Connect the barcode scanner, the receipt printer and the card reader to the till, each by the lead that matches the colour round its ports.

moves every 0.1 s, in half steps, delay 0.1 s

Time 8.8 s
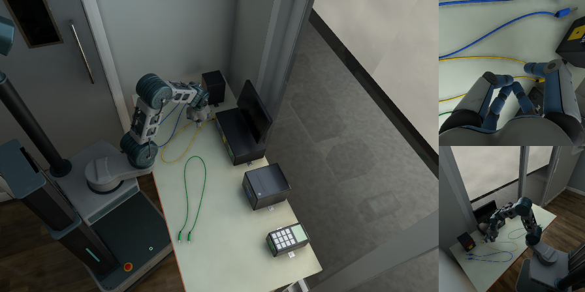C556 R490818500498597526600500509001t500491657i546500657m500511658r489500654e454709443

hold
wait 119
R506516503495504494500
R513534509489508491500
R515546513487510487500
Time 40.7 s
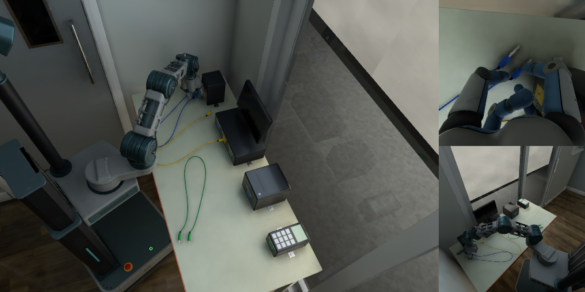C556 R481827549505599512592500461021t500480657i545500657m500520657r524500598e454736478

R500514502
R500512500
R500508500
hold
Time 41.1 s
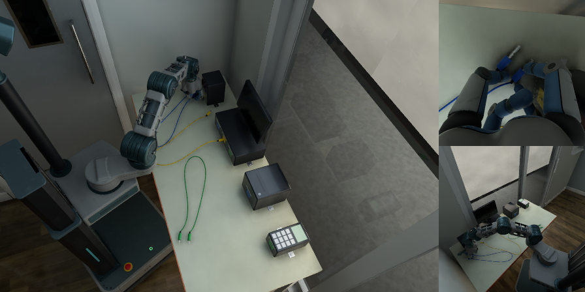C556 R481831549505599512592500461021t500480657i545500657m500520657r524500598e455738479

Ri499500500
hold
Ri498500500
Rt500504501i499500500m500497500
Rt500505500m500493497
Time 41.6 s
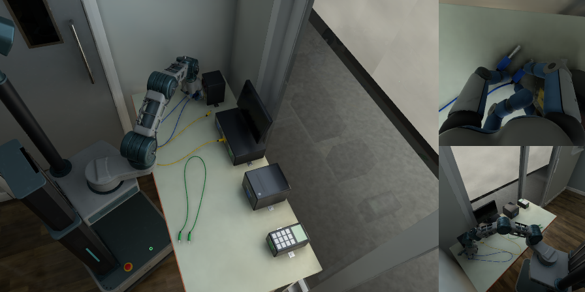C556 R481831549505599513592500461021t500480657i546500657m500520657r524500598e455738479

Rt500506499m500493497
Rt500508497i498500500m500493496
Rt500508497m500493496
Rt500508497m500493496
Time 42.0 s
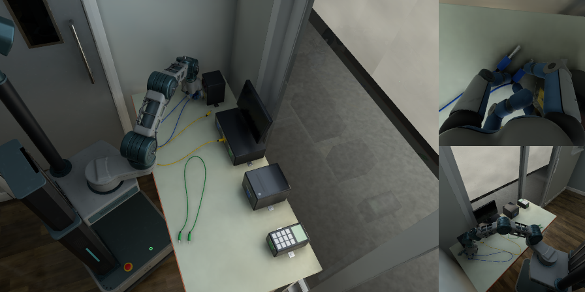C556 R481831549505599512592500461008t500487657i546500657m500513655r524500598e455738479

Rt500507497m500493496
Rt500507497
Rt500508497
hold
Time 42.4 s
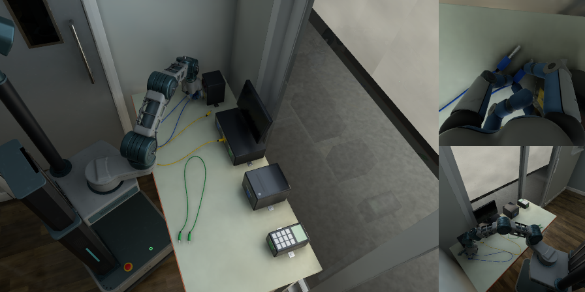C556 R481831549505599513592500461002t500491655i545500657m500512654r524500598e455738479

Ri497500501
Rt500506497
hold
R500500498i500500499
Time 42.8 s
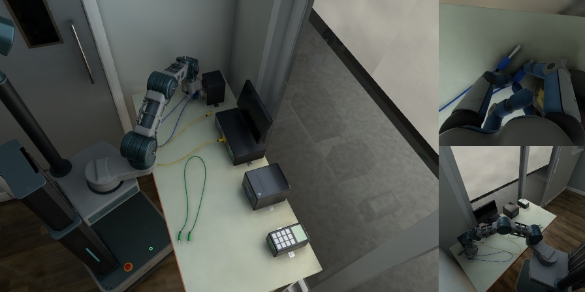C556 R481830549505599513592500461002t500492656i545500658m500513654r524500598e455738478

R494484497i501500498
R489464495i501500497
R486452495i501500499
R487454495i500500501
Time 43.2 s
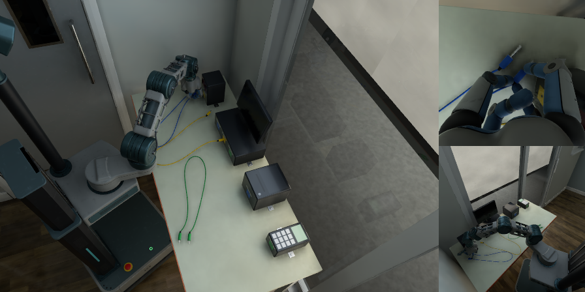C556 R480827549505599512592500461002t500492656i545500657m500513654r524500598e454736477

R492472499
hold
hold
hold
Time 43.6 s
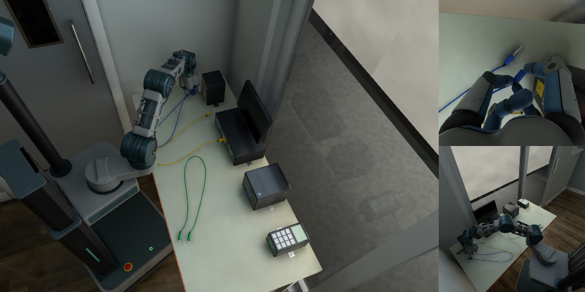C556 R478821548505599512592500461002t500492656i545500657m500513654r524500598e453733476

Ri489500500
Ri487500501
Ri487500500
Ri488500500
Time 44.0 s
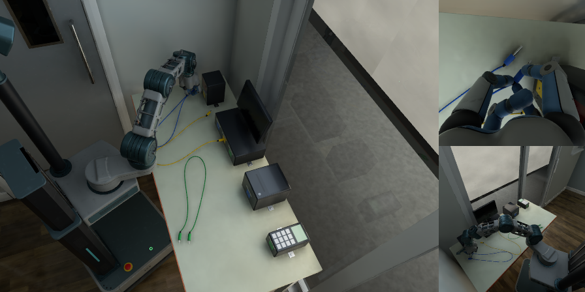C556 R478821548505599512592500461002t500492656i537500658m500513654r524500598e453733476

Ri487500499
Ri487500499
Ri486500497
hold
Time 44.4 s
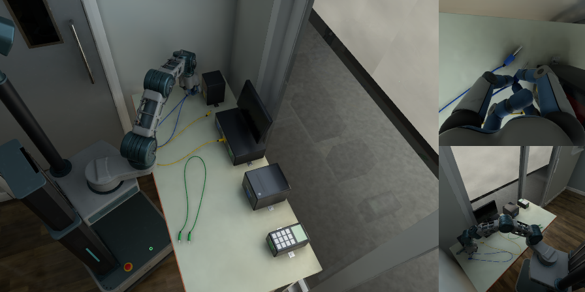C556 R478821548505599512592500461002t500492656i524500658m500513654r524500598e453733476

hold
hold
hold
R487484493
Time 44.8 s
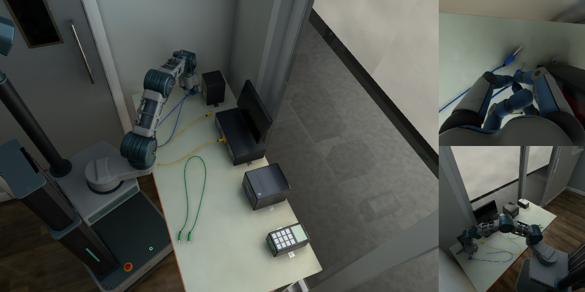C556 R478821548505599512592500461001t500493656i518500657m500513654r524500598e453733476

R474470482502502498500
R476468456507514491500
R491478427513526485500
R507490405518534480500
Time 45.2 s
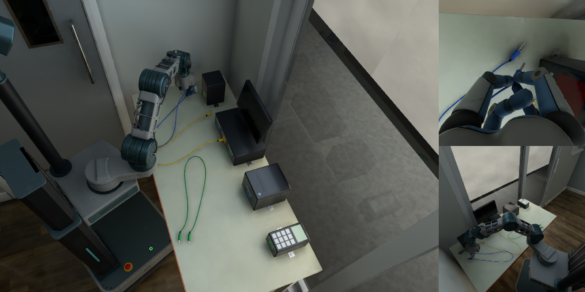C556 R474816542510598515589498455001t500493656i518500656m500513654r524500598e449727470

R517500400522538478500
R519504400522538476500
R521506400520538476500
R521506398520540476500
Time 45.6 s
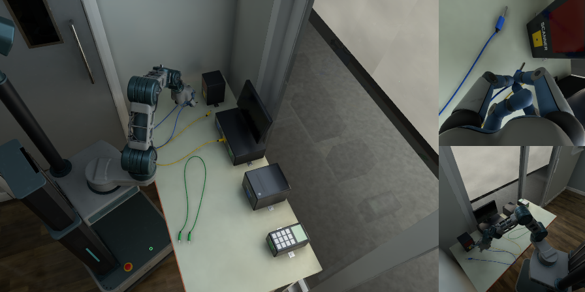C556 R478815521532591525573493432001t500493656i518500656m500513654r524500598e443716450

R521506400522540476500e471486444
R521506400522540476500e470496455
R521508402520538476500
R528516413518536478500
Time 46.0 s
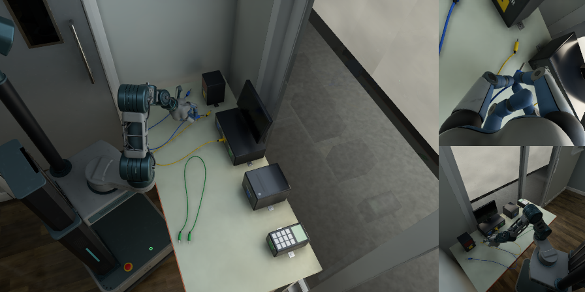C556 R483816500554580527549496413001t500493656i518500656m500513654r524500598e437713437

R536522432516532480500
R541532464509520489500
R544536496504508496500
R541528512
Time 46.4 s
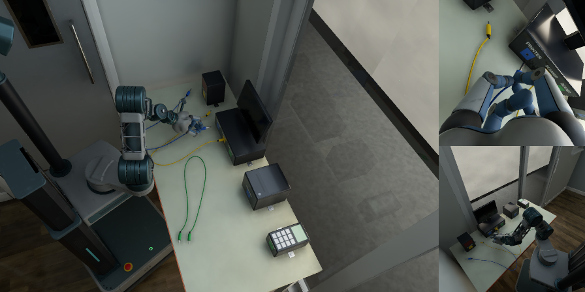C556 R491821488567570523532500405001t500493656i518500656m500513654r524500598e434716439

R531514513
R517502506
hold
hold
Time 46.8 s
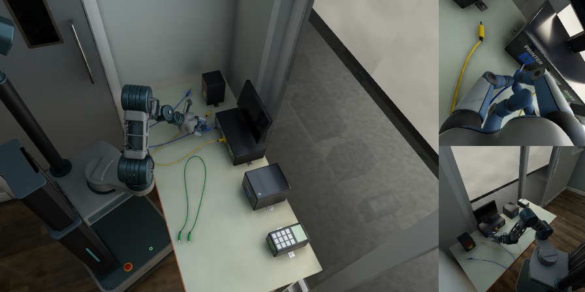C556 R497824490567570522532500405001t500493656i518500656m500513654r524500598e438719443

R500500500
R502500500500500498500
R504502504503498494500
R507502507505498489500
R507502505503498492500
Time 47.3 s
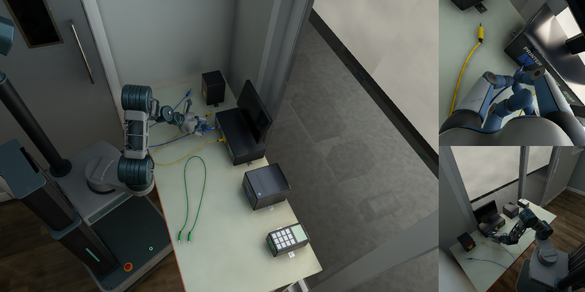C556 R498824490569568524533500405001t500493656i518500656m500513654r524500598e438720444

R506500503
R508500503
R510500503
R508500503
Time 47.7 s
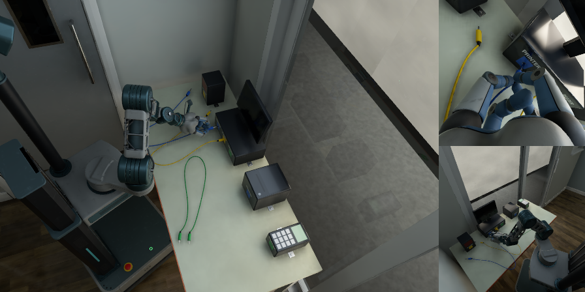C556 R499824491571566525533500406001t500493656i517500656m500513654r524500598e438722445

R508500503
R506500501
hold
hold
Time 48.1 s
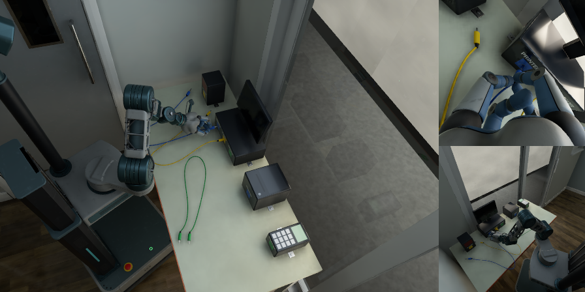C556 R501824492571566525533500406001t500493656i517500656m500513654r524500598e439722446

R508500503
R519500506
R523498508
R527498508i512500501
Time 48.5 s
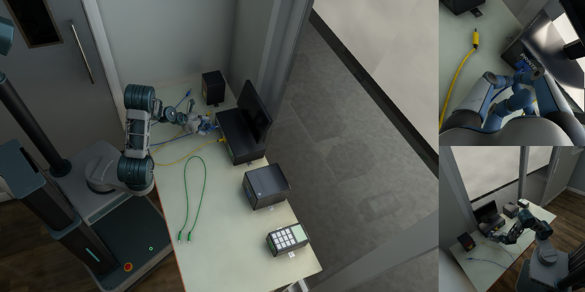C556 R502824493571566525533500406000t500493655i516500656m500513654r524500598e440722446

R527502508i511500500
R531500509i511500500
R539500508i508500501
R543500508i503500502
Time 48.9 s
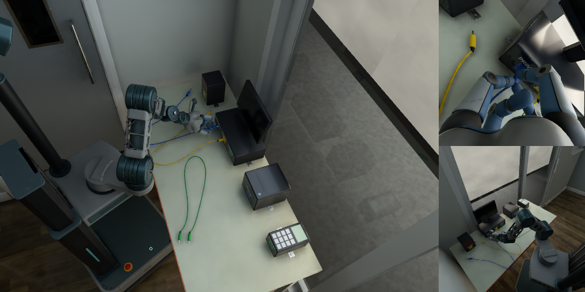C556 R505824494571566525533500406000t500494655i527500656m500513653r524500598e442722446

R529500505
R526502504
hold
hold
